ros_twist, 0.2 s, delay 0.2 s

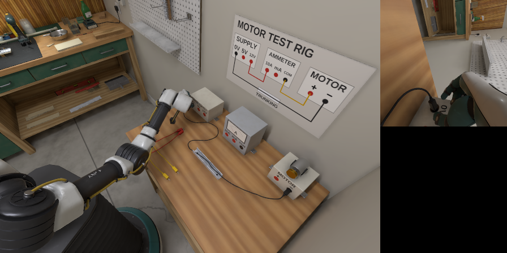R 764 -180 65, 64 -27 -72, 38 92 -1, 15, tips 15 25 124, 15 69 125, 6 43 71, -10 41 64, -22 39 58. Base. Camera 88 -530 767, 57 30 -76, 43 -90 -3

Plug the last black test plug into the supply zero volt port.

twist: {linear: {x: -0.001, y: 0.001, z: 0.002}, angular: {x: 0.00, y: 0.00, z: 0.00}}
gripper: {position: 0.016}
thumb: {thumb_x: 0.000, thumb_y: 0.000, thumb_z: 0.000}
index: {index_x: 0.000, index_y: 0.000, index_z: 0.000}
middle: {middle_x: 0.000, middle_y: 0.000, middle_z: 0.000}
ring: {ring_x: 0.000, ring_y: 0.000, ring_z: 0.000}
little: {little_x: 0.000, little_y: 0.000, little_z: 0.000}
cmd_vel: {linear: {x: 0.000, y: 0.000}, angular: {z: 0.00}}
